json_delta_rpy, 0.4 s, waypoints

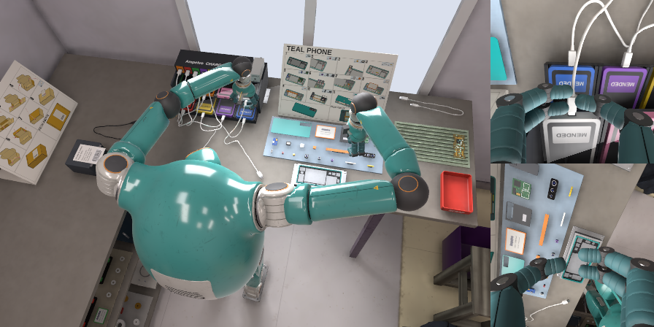R 350 -432 193, 0 0 -100, -94 -35 1, 14, tips 0 -16 130, 12 15 130, -12 15 131. L 542 -4 79, 0 5 -100, 3 100 5, 4, tips 0 12 129, 12 -8 131, -12 -11 131. Base. Camera -354 -322 1348, 44 18 -88, 21 -97 -9

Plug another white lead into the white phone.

{"right": {"position": {"x": 1.2, "y": 0.9, "z": -0.1}, "rotation": {"roll": 0.1, "pitch": -0.1, "yaw": 0.1}, "thumb": {"thumb_x": 0.0, "thumb_y": -0.1, "thumb_z": -0.1}, "index": {"index_x": 0.0, "index_y": -0.5, "index_z": 0.1}, "middle": {"middle_x": 0.0, "middle_y": -0.1, "middle_z": -0.1}}, "left": {"position": {"x": 9.8, "y": 2.2, "z": 0.0}, "rotation": {"roll": 0.0, "pitch": -0.1, "yaw": 0.0}, "grip": 0.00, "thumb": {"thumb_x": 0.0, "thumb_y": -12.9, "thumb_z": -8.2}, "index": {"index_x": 0.0, "index_y": 9.0, "index_z": -6.1}, "middle": {"middle_x": 0.0, "middle_y": 11.0, "middle_z": -5.9}}, "base": {"forward": 0.0, "left": 0.3, "turn_left": 0.0}}
